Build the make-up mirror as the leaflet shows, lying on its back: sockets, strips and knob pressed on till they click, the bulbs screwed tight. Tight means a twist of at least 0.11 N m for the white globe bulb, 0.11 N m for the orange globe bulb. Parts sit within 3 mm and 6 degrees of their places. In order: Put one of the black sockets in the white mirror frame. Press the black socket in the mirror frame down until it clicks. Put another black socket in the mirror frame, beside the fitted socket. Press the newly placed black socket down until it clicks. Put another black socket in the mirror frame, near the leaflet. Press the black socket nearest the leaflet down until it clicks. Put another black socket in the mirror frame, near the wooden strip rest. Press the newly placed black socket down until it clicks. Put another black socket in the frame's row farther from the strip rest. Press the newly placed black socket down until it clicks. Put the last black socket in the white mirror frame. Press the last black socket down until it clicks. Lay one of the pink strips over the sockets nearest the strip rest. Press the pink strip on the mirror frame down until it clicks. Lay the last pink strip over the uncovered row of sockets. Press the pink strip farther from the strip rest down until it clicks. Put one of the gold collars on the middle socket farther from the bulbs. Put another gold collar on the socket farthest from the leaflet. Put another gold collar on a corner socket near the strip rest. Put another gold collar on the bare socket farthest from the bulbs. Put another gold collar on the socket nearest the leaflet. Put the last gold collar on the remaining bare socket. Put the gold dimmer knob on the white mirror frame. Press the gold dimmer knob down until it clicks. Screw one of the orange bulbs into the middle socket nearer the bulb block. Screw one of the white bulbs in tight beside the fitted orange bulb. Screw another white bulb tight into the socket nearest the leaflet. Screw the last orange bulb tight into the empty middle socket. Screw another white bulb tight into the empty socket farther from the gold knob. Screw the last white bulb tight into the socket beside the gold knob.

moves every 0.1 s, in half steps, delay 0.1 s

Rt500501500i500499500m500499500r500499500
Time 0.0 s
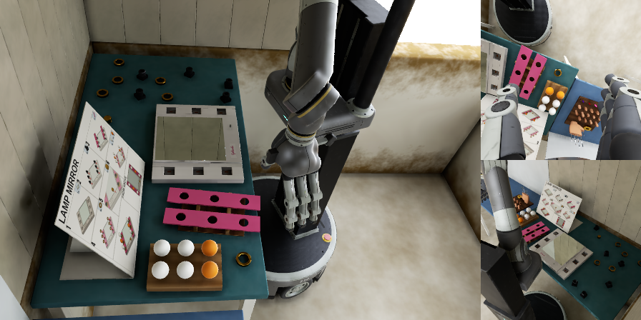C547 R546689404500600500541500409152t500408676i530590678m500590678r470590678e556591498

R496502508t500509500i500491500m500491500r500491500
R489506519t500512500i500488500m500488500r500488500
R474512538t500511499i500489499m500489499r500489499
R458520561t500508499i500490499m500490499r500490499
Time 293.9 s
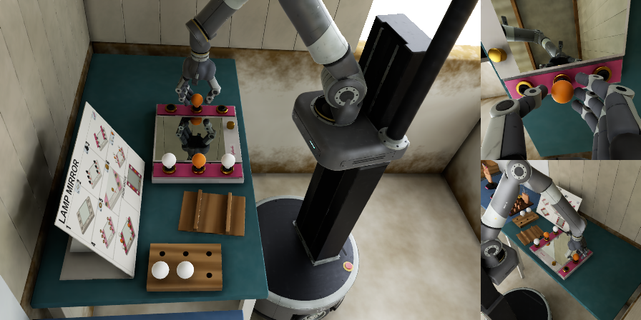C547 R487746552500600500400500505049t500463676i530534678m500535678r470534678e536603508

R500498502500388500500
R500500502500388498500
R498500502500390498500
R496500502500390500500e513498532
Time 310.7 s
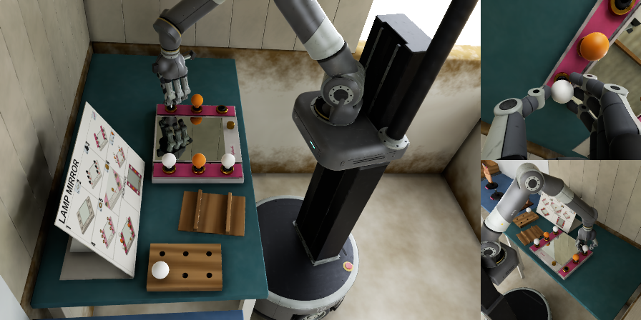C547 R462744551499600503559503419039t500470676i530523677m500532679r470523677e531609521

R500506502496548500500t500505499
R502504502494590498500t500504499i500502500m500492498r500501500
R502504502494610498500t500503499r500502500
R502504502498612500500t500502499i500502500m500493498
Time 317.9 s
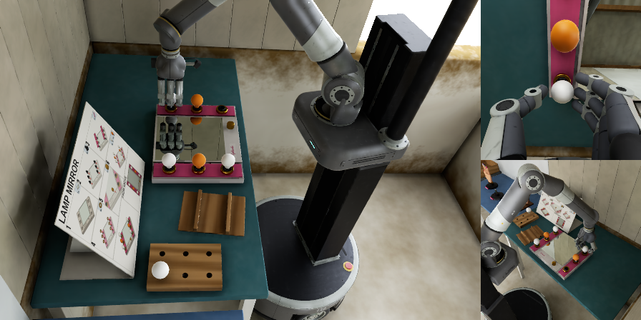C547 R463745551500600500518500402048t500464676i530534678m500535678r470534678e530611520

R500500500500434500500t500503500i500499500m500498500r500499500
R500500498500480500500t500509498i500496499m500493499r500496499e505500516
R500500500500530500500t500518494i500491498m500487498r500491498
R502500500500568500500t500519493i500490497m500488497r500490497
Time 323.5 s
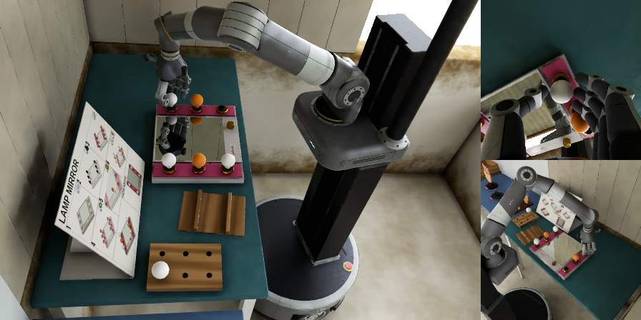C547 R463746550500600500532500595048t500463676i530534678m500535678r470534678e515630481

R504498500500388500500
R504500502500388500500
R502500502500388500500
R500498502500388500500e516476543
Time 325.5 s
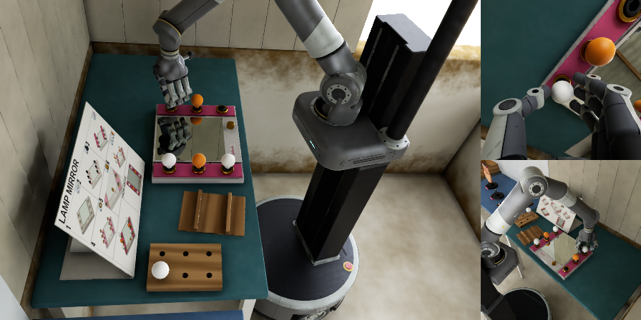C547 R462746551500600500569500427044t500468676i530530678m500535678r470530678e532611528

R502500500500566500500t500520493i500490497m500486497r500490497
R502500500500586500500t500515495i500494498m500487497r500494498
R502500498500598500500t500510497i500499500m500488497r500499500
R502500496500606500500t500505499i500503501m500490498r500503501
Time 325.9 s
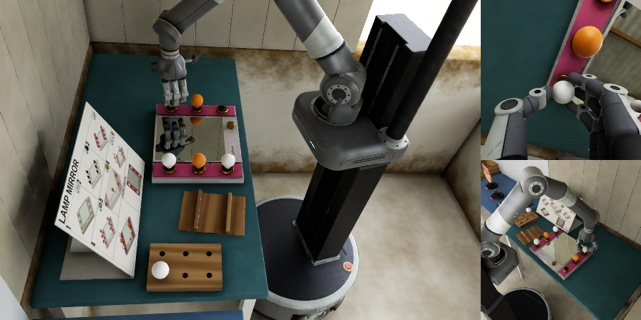C547 R463746551500600500534500406038t500473675i530521675m500535679r470521675e531611526

R502500498500606500500t500503500i500504502r500504502
R502500498500606500500t500502500i500504502m500492499
R502502498500608500500t500501500i500503501r500503501e486504456
R502502498500608500500t500501500i500502501m500493499r500503501
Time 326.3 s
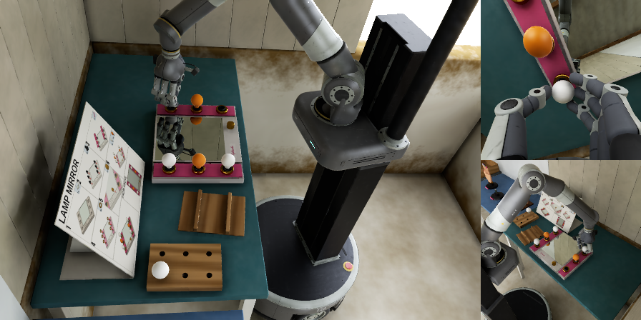C547 R463746551500600500454500411040t500472675i530524677m500535679r470524677e529611519

R502502498500608500500t500501500
R502502500500608500500t500501500i500502500m500494499
R502502500500606500500
R500502500500606500500t500501500m500495499r500501500
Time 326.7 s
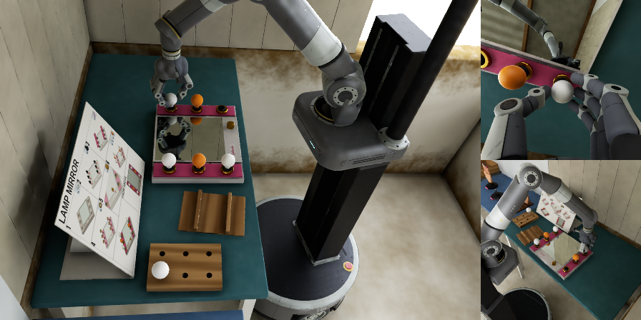C547 R463746550500600499403500475040t500470676i530526678m500534679r470527678e526613509

R500502500500608500500e482518453
R500502500500606500500
R500502498500606500500
R500502500500608500500
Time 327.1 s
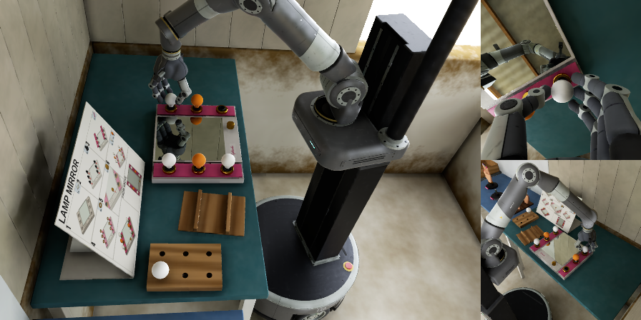C547 R463746550499600500416500555041t500470676i530527678m500534679r470527678e522616499

R498502500500608500500
R498502500500606498500
R498502500502606498500e480538451
R498502498502606500500
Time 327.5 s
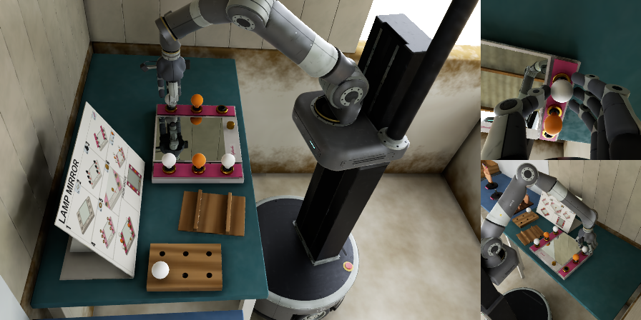C547 R463746550500600500485500599041t500469676i530527678m500533679r470527678e518622490

R498502500500606500500
R498502502500606500500e480546457
R498502502500606500500
R500502500502608500500t500502499
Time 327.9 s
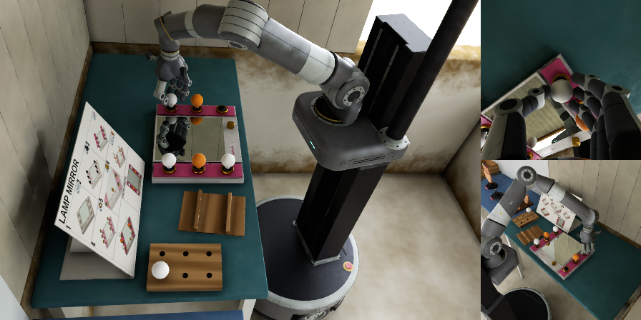C547 R462746550500600500563500578041t500469676i530527678m500533679r470527678e514631480

R500504502500608500500
R500504502500606500500
R500502504500606500500
R500502504500606500500t500507499i500498500m500494499r500498500e485562475
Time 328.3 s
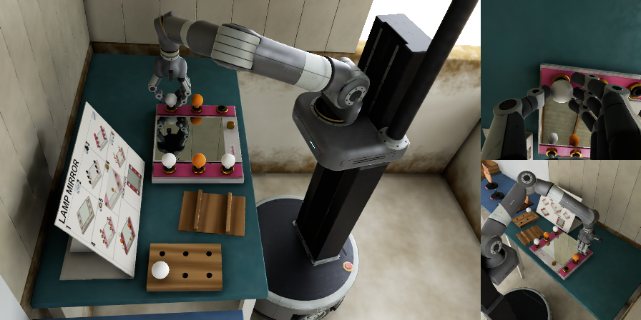C547 R462747550500600500600500506041t500469676i530527678m500533679r470527678e511642472

R500504504500606500500t500515496i500494499m500490498r500494499
R498506504500604500500t500523492i500490497m500485496r500490497
R500508504500600500500t500524491i500490497m500483495r500490496
R502508504498590500500i500492498m500479495r500492498
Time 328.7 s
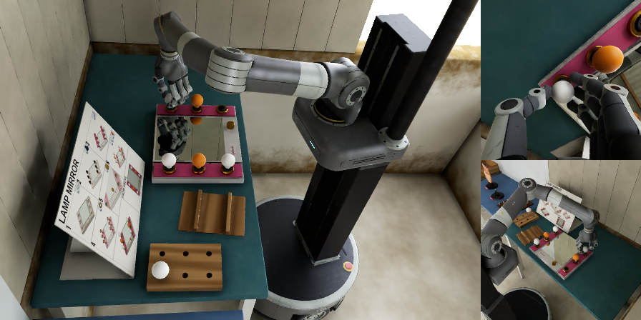C547 R462747551500600500572500431039t500473675i530522677m500534679r470522677e508655467

R504506504498578500500t500519493m500477494r500495499
R508504502498566498500m500474494r500498500
R504504498500554498500t500516495i500501501m500477495
R504504498500538500500t500514495i500504501m500479495r500499500
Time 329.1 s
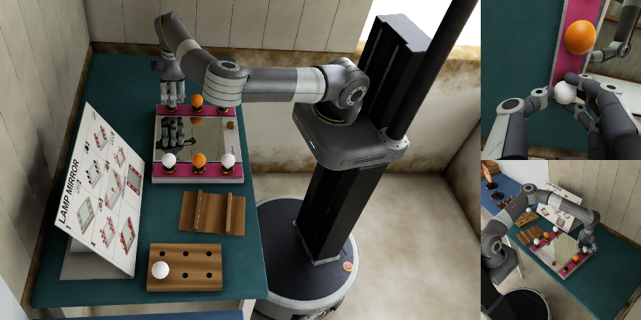C547 R462747552500600500520500402038t500476674i530514674m500537679r470516675e507664465

R502504498498518500500t500511496i500506502m500480495r500501500
Rt500509497i500507502m500482495r500501500
Rt500508498m500481496r500502501
Ri500501500m500478494r500501500
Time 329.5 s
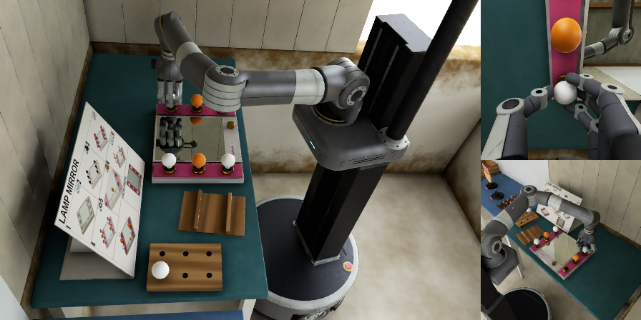C547 R463748552500600500503500400038t500476674i530518676m500537680r470517675e507666465

R502502496t500505499m500488498
Rt500501500i500499500m500499500r500499500
R502500494t500500499i500501500m500502500r500501500
Rt500499499i500502500m500504500r500502500
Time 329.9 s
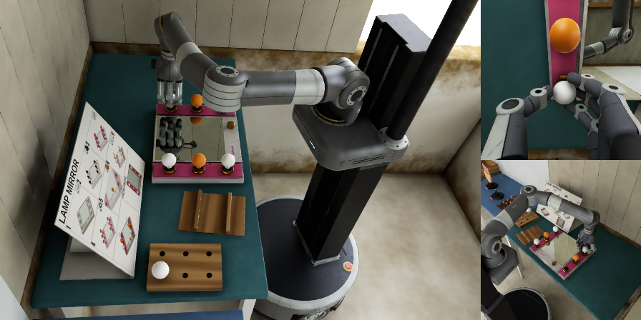C547 R463748552500600500503500400039t500475675i530519676m500537680r470518676e507666464

R502492494t500498499i500504500m500505500r500504500
R502478494t500493500i500511501m500507500r500512501
R502460490500492500500t500491501i500512502m500502499r500513502
R503440480500482500500i500511502m500497499r500512502
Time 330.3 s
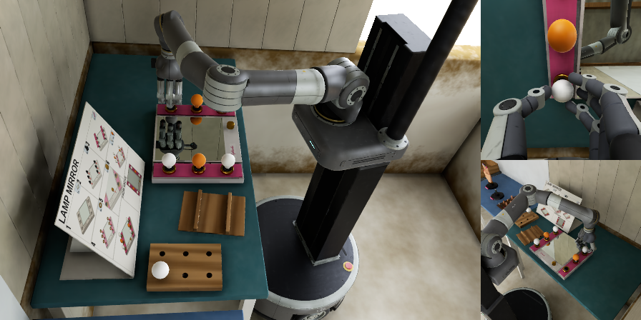C547 R463745551500600500503500400048t500470675i530523676m500542680r470522676e507664464

R505440460500464500500t500495501m500494499
R506464432500440500500m500493499e538450453
R505488412500424498500i500502500r500502500
R507498406500418498500
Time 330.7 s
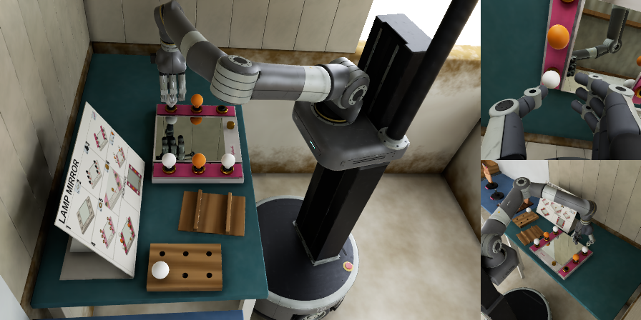C547 R464734542499600500531500405052t500463676i530534678m500538679r470533678e513653457

R507500408500420498500
R507498408500420500500
R507500406500420500500
R507500408500420498500
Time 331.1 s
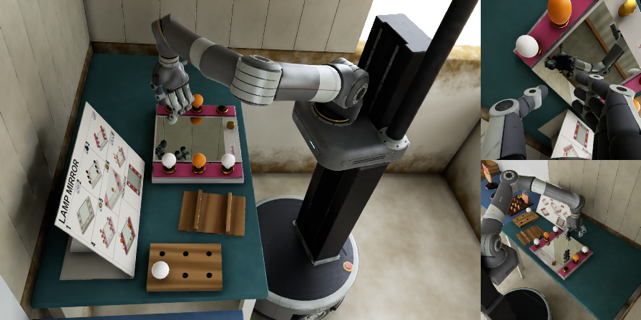C547 R465734521500600500582500442049t500463676i530535678m500536678r470535678e525643445

R507498408500420498500
R507498408500420500500
R507500406498420500500
R509500408500420498500
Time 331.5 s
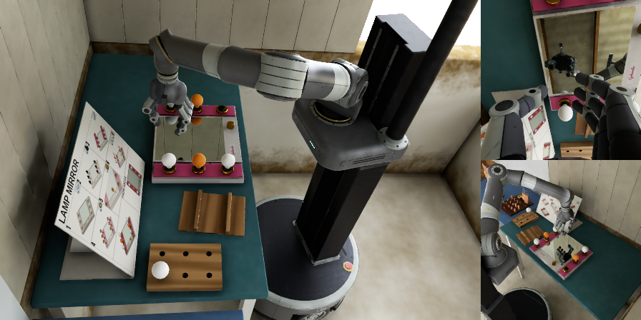C547 R466734500500600501600500501049t500463676i530535678m500536678r470535678e538633439

R507500408500420500500
R507498408500420500500
R507498408500422500500
R507500408498422500500
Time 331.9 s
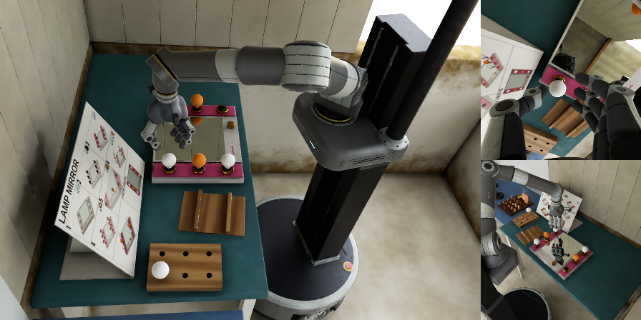C547 R468734479500600501580500560049t500463676i530535678m500535678r470535678e549625437

R507500408498420498500e528478501
R507500408500420500500
R507502408500420500500
R507500408500420500500
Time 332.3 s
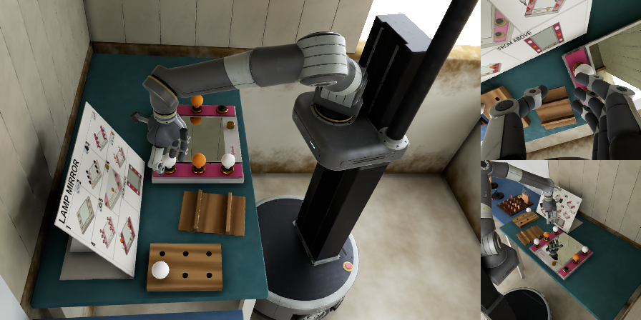C547 R470734458500600501530499596049t500463676i530535678m500535678r470535678e555620437

R507500410498422500500
R507502410498422500500
R507500408500420500500
R507502408500420498500
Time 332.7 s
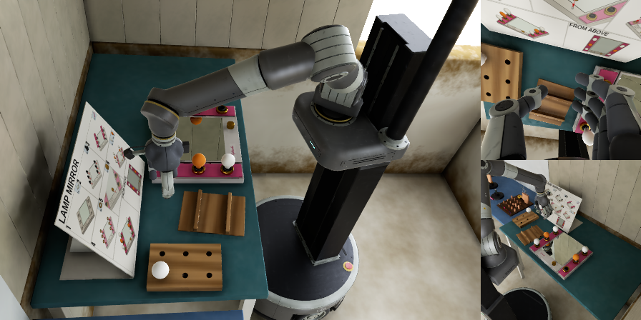C547 R471734437499600500468499595049t500463676i530535678m500535678r470535678e558617438

R507502408498420498500
R507502408498422500500e496510494
R507500408498422500500e496514490
R509502408500420500500
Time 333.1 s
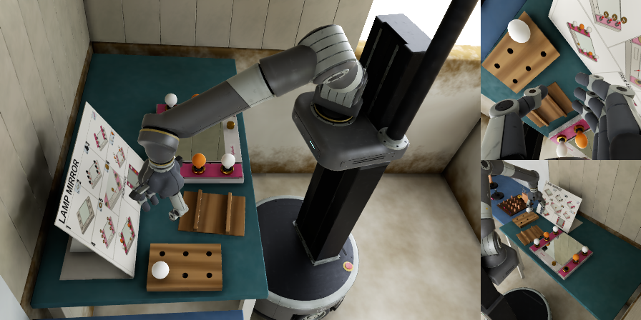C547 R473734416500600500419500558049t500463676i530535678m500535678r470535678e557618437

R505502410500420500500
R507500410498420500500
R505506414498424500500
R505520426498436500500
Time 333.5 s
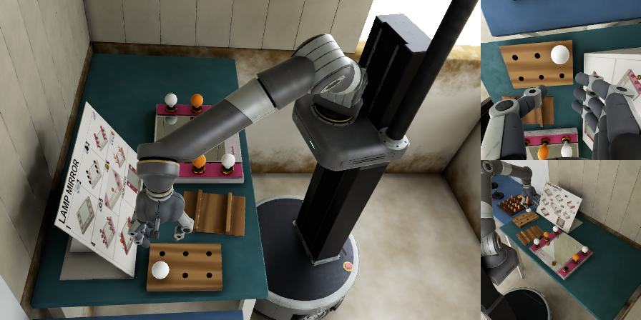C547 R474735395500600501400500499049t500463676i530535678m500535678r470535678e554623435

R504532446498454500500
R501532474498476500500
R500524494
R500512502
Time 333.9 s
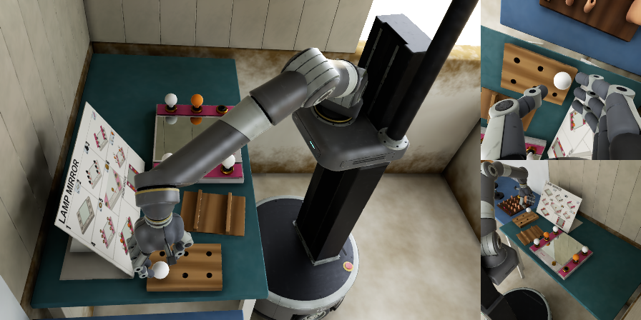C547 R475740383500600500407500463049t500463676i530535678m500535678r470535678e550629432

R502504500
hold
hold
hold
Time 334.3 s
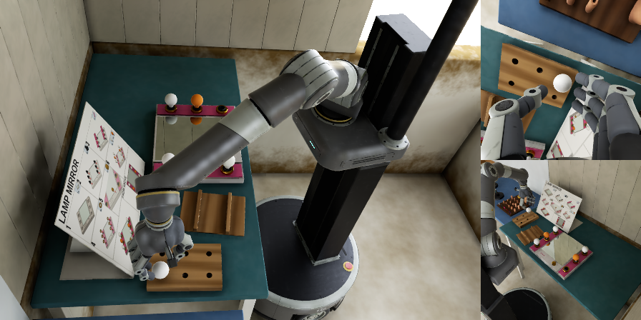C547 R475742383500600500407500463049t500463676i530535678m500535678r470535678e550630432

R500508500
R500520498
R500534496
R500544498
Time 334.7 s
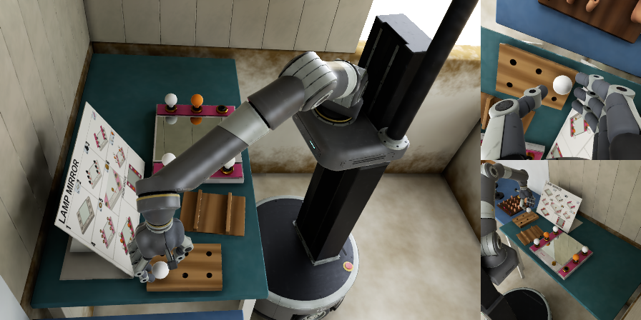C547 R475745383500600500407500463049t500463676i530535678m500535678r470535678e549631432

R500538500t500504499i500499500m500498500r500499500
R500522500t500503500i500497500m500497500r500497500
R500510500t500505500i500495500m500495500r500496500
R500504500t500504500m500495500r500496500
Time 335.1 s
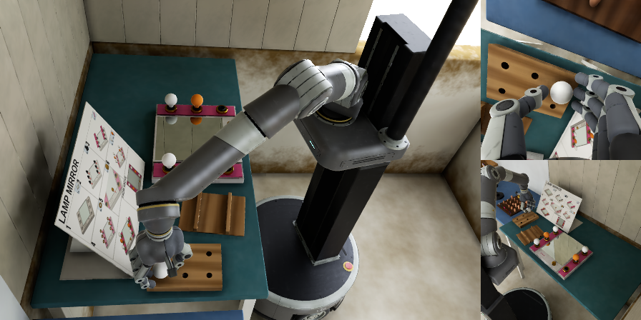C547 R475752382500600500407500463045t500465676i530533678m500534678r470533678e547635430

R500502500t500504500i500495500m500495500r500496500
Rt500501500i500500501m500499500r500501500
Rt500505499i500499500m500497499r500499500
Rt500510497i500497498m500495498r500497499
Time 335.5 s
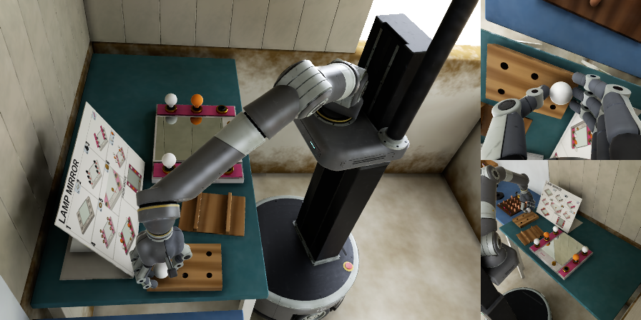C547 R475753382500600500407500463041t500467676i530530678m500531678r470530678e547635430

R500498500t500511497i500496498m500494498r500496499
R498484502t500511497i500495499m500492498r500495499
R498466502t500509498m500490498
R500438506500498500500m500489498e518470509
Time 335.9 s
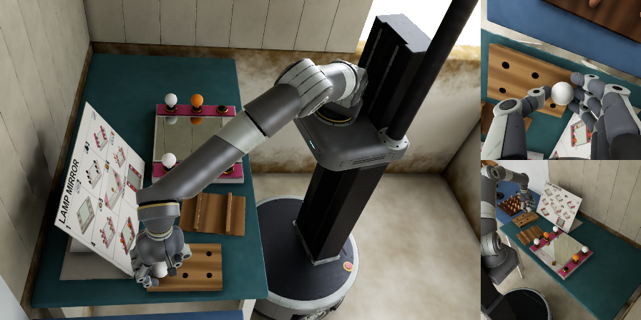C547 R475750382500600500407500463039t500471675i530525677m500533678r470526677e548635430

R501418518500494500500i500498500m500488498r500498500
R500432552500484500500m500487498
R497458588502474500500t500508498r500498500
R498478606502470500500
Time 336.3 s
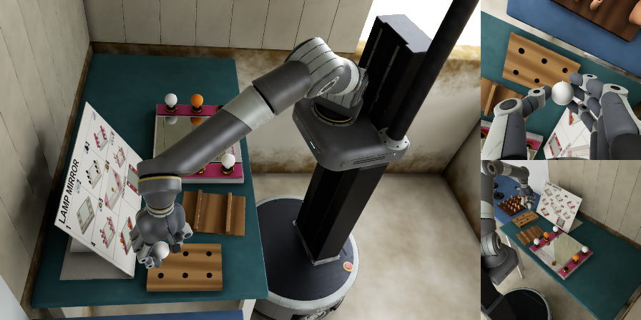C547 R475736391500600499411499455039t500471675i530523677m500533679r470524677e551625435

R500486606500468500500
R502488606500468498500t500508498m500489497
R500488608502468498500t500507498r500501500
R498490608502468500500t500506499i500501501m500490498
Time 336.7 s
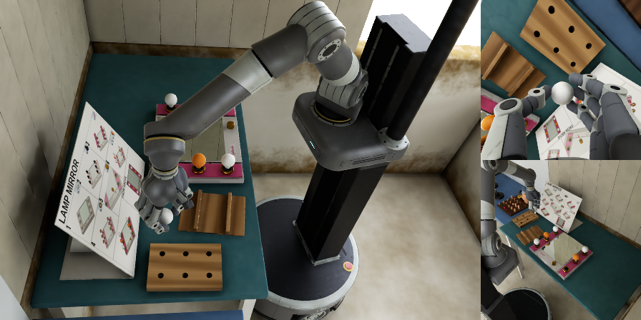C547 R475733415500600499425499434039t500471675i530523677m500533679r470523677e551612449

R500490608502468500500
R500490608502470500500t500505499m500489498e500468552
R498490608500470498500i500501500m500491498r500501501e500472550
R498490608500468498500t500504499m500492498r500502501
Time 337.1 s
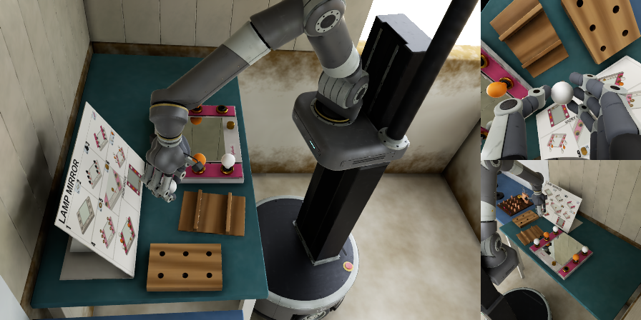C547 R475730439499600499443499418039t500470676i530524677m500533679r470524677e551603462

R498490610502468500500t500503499i500502500
R498488608502468500500r500502500
R500488608502468500500
R500492608502470500500t500506499i500499500m500491498r500500499
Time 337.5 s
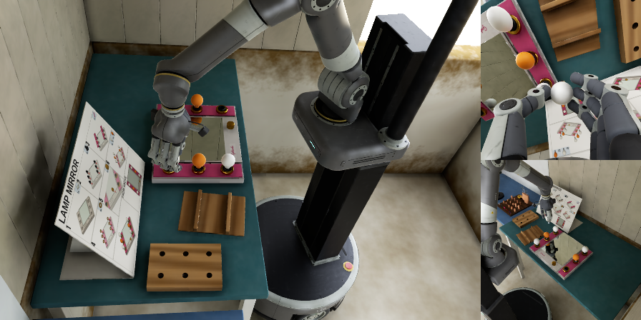C547 R475728463500600499465499406039t500469676i530525677m500532678r470526677e551598475

R500494608500468500500t500509498i500498500m500490498r500498500
R498494608500468500500t500511497i500497499m500489497r500497499
R500498608502470498500m500489498
R502500606502470498500t500508498m500490498r500499500
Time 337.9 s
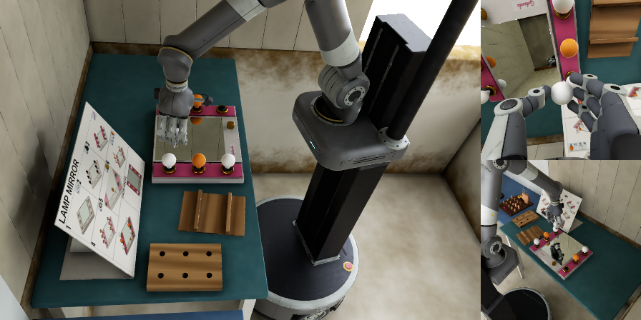C547 R474727488500600499489499401039t500471676i530524677m500532678r470524677e551595487

R504500606502468500500t500506498i500501500m500491498
R508500608502470500500t500504499m500491498r500501501
R512500608500472500500i500502501m500492499r500502501e497500536
R514500608500474500500t500503500
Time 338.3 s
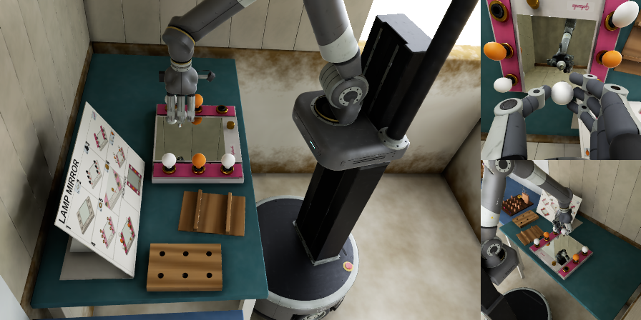C547 R476727512500600500513500401039t500470676i530524677m500533679r470524677e550594496

R518500607502476500500t500503499
R522500605502476500500i500501500m500493498r500501500
R530500601500476500500t500503499i500501500r500501500
R547502590500482500500t500503499i500502500
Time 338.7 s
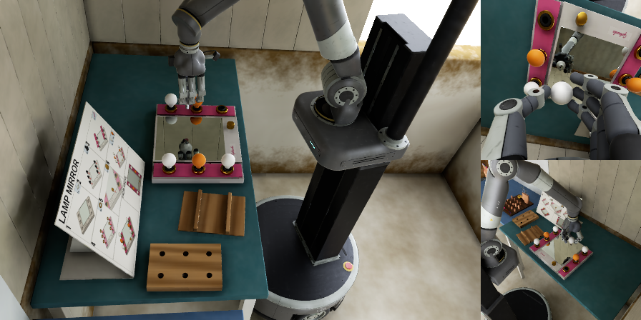C547 R480727536500600500532500405039t500469676i530525678m500532679r470526678e550594505

R567506574502488500500t500504499i500501500m500493499
R582518551502494500500t500506499i500499500m500492499r500499500
R589530537t500509497i500497499m500491498r500498499
R589540531t500509498
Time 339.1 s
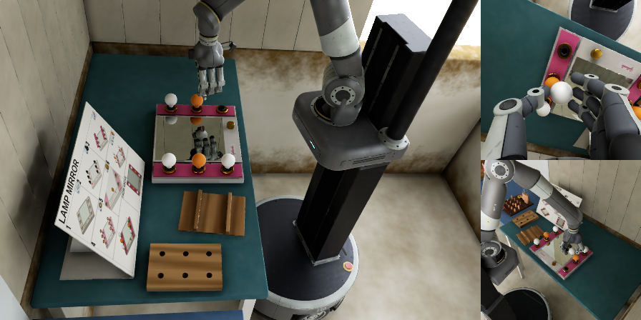C547 R496730550500600500540500408039t500469676i530526678m500531679r470526678e555592512

R577544525500500500500t500507498i500499500m500492498
R547542514m500492498
R516534505t500505499m500492498r500501501
R502518502i500501500e493506514
